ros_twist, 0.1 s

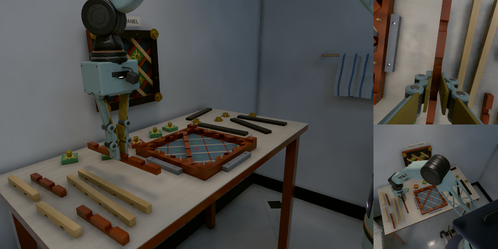R 684 498 86, 1 1 -100, -5 100 1, 15. Base. Camera 92 876 359, 64 -71 -29, -75 -66 -3

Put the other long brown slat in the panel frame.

twist: {linear: {x: -0.052, y: -0.208, z: 0.039}, angular: {x: 0.05, y: 0.05, z: -0.54}}
gripper: {position: 0.000}
cmd_vel: {linear: {x: 0.000, y: 0.000}, angular: {z: 0.00}}
